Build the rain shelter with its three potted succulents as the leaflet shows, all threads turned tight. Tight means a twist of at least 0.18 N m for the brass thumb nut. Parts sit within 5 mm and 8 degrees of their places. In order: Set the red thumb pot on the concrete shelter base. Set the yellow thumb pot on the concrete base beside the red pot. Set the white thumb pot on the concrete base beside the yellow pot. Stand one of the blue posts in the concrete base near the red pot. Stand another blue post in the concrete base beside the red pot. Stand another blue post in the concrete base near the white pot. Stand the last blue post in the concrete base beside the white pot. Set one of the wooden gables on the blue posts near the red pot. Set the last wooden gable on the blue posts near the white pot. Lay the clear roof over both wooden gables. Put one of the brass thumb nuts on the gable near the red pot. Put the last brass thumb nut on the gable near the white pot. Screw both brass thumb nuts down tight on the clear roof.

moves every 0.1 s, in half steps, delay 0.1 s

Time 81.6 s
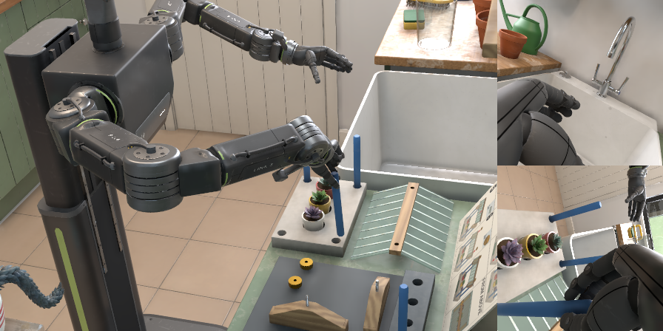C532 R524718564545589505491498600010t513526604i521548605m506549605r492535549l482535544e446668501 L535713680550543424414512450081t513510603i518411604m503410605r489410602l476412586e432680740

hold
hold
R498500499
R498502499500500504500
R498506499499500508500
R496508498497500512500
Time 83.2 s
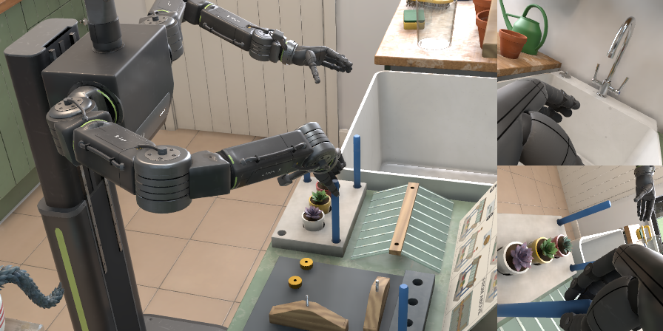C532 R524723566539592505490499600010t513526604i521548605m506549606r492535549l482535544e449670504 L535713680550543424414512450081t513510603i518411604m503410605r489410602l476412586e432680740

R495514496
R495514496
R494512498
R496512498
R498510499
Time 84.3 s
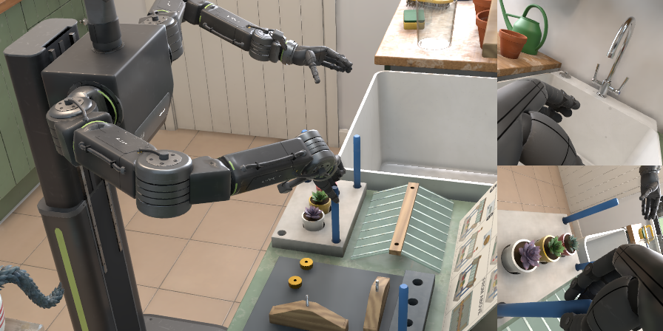C532 R524727565539592505490499600010t513526604i521548605m506549606r492535549l482535544e449672503 L535713680550543424414512450081t513510603i518411604m503410605r489410602l476412586e432680740

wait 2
Rm499497498
R496498498t501504499i499498499m500498499
Rt500499500i500501500m501500500
Rm500501500
R498494499t500498500i500502500m500502500
R498480499t500498500i500502500m500503500
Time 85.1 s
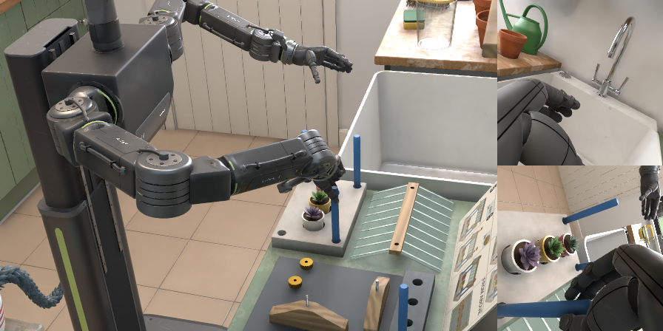C532 R524727565539592505490499600012t513524605i521550605m506549606r492535549l482535544e449672503 L535713680550543424414512450081t513510603i518411604m503410605r489410602l476412586e432680740

R499462497t500497500i500503500m500504500
R500444489500502500500t500495500i500508500m500509500r500500502l500500501
R504434476498506499500t500497500m500507500r500500503l500500502
R511440448499514497500r500499503l501498504
R518452421499522497500r500500503l500499503e473480482
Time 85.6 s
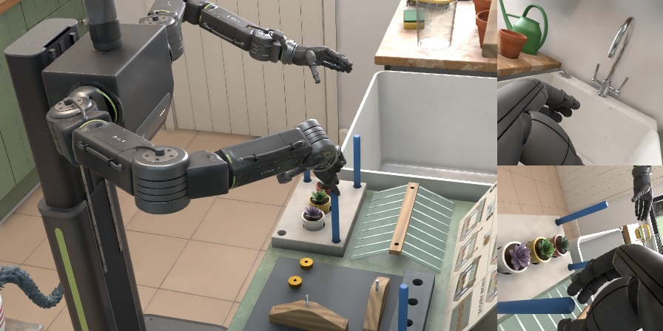C532 R524720564539592504491499600025t513520605i521557605m506558606r492535550l481535545e448669503 L535713680550543424414512450081t513510603i518411604m503410605r489410602l476412586e432680740

R525470398500530496500i499500500m499500500e470488479
R530482382498534495500r500500502l500500501e467488480
R532492372498536495500l501499502
R534498367498538495500
R536500363498538495500r500499501
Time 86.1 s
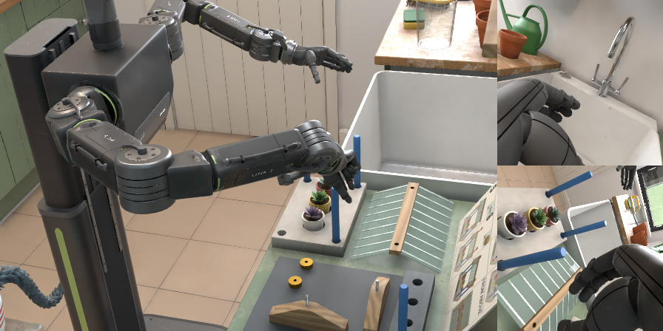C532 R530713545541591496510500600026t513520605i520558605m505559606r492535554l482533549e442667499 L535713680550543424414512450081t513510603i518411604m503410605r489410602l476412586e432680740

R536502361496538494500
R535502361496540494500r500499501e493504495
R536502363496540494500e500504500
R536504363496540494500e511506505
R536506363496538494500e520510510
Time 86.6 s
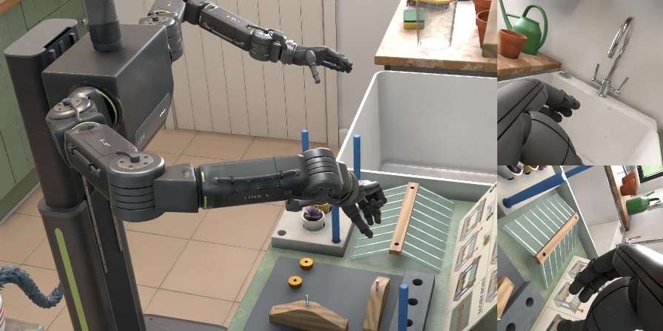C532 R538714517541590484536500593026t513520605i520558605m505559606r492534555l482532550e440668497 L535713680550543425414512450081t513510603i518411604m503410605r489410602l476412586e432680740

R535510369496538494500
R532516383497534497500
R524518411497526497500
R514522441497518497500
R507516468
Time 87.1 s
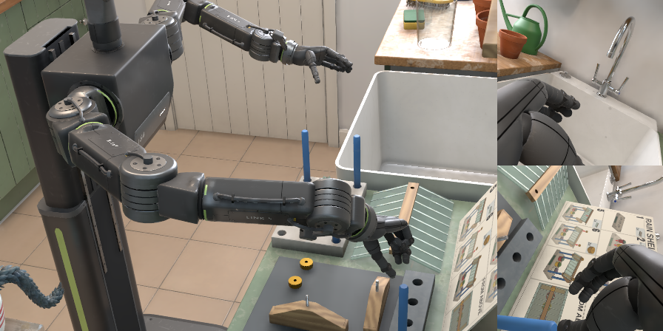C532 R544716492538588473557500582026t513520605i520558605m505559606r492534555l482532550e444671500 L535713680550543425414512450081t513510603i518411604m503410605r489410602l476412586e432680740

hold
hold
hold
hold
hold
R497508501
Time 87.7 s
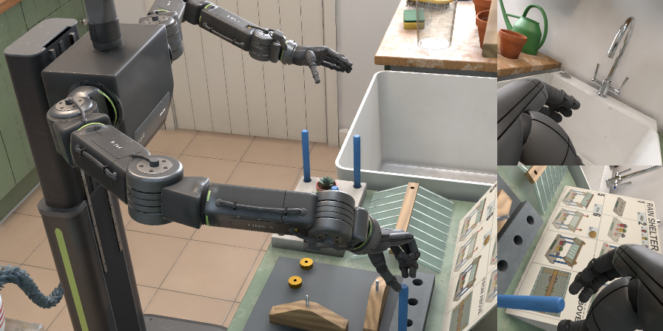C532 R546718488538588471560500580026t513520605i520558605m505559606r492534555l482532550e446673501 L535713680550543425414512450081t513510603i518411604m503410605r489410602l476412586e432680740

R499518502
R499534502
R499544502
R499544502
R497532501
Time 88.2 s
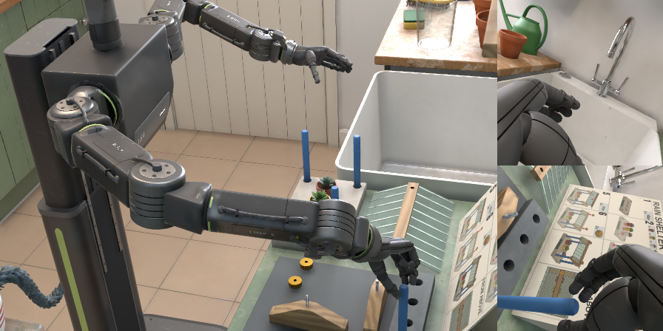C532 R546724488538588471560500580026t513520605i520558605m505559606r492534555l482532550e446675501 L535713680550543425414512450081t513510603i518411604m503410605r489410602l476412586e432680740

R497518501
hold
hold
R497500501
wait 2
R497500501t500505500i500495500m500494500
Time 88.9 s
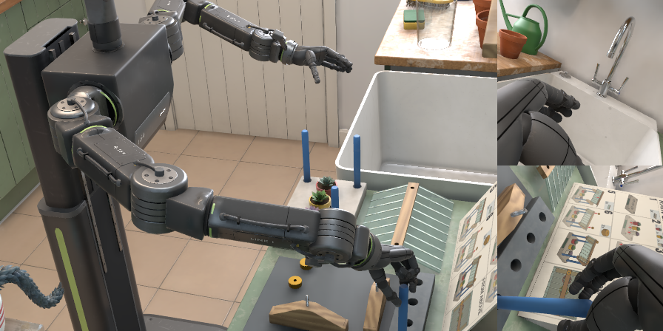C532 R546727488538588471560500580026t513520605i520558605m505559606r492534555l482532550e447678501 L535713680550543425414512450081t513510603i518411604m503410605r489410602l476412586e432680740

R497502501
Rt500505500i500495500m500494500
Rt500505500i500495500m500494499
Rt500504500i500495500m500494500
Rt500505500i500494500m500494500
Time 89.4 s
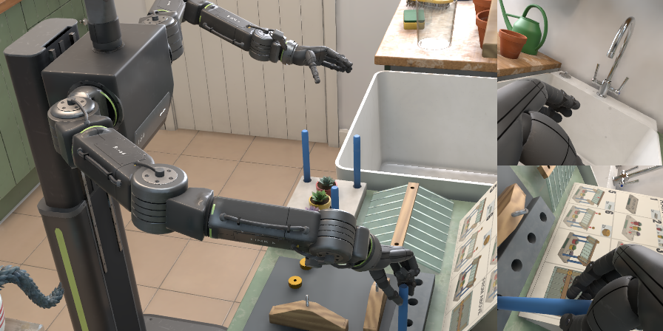C532 R546728489538588471560500580013t513526605i520551606m505551606r492534555l482532550e447678501 L535713680550543425414512450081t513510603i518411604m503410605r489410602l476412586e432680740

Rt500501500i500497500m500499500
Rt501507498i500498499m500498498l500500499
R496496498t501510496i499498498m500497497r500500498l500500498
R498492499t501510497
R498480499t500510498i499495499m500494498r500500497l501500498
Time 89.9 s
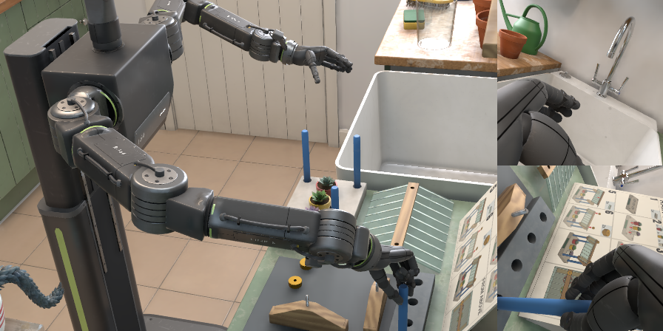C532 R546727488538588471560500580010t513527604i520550605m505550605r492534554l482532549e447678501 L535713680550543425414512450081t513510603i518411604m503410605r489410602l476412586e432680740

R497468501t500509498l501500498
R496450500r500500498
R495438502r500500498l500500498e496464498
R494426504
R492420510502498501500
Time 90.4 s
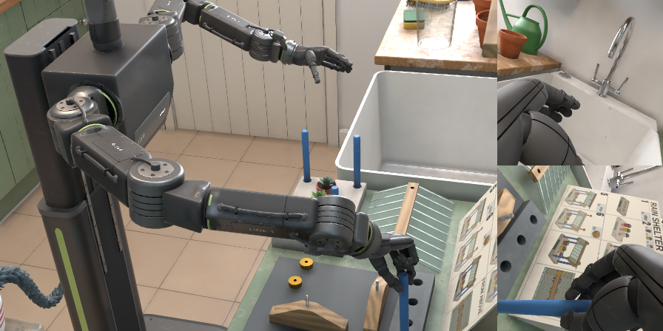C532 R546720489538587471560500580010t513527605i520549606m505549606r492533551l483533546e446675501 L535713680550543424414512450081t513510603i518411604m503410605r489410602l476412586e432680740

R487416516502496501500r499501498l500501499
R482416527502492501500
R471420542500488500500
R462430560500482500500
R449448581501476503500t501509497r500501499l500501499e455468479
